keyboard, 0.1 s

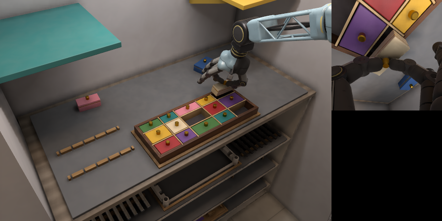R 243 688 927, -11 96 26, -92 -20 34, 8, tips 0 -19 157, 30 95 176, 0 13 159, -30 95 176. Camera 793, 0 67 74, 100 0 0

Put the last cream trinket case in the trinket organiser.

> d1 f2 x8
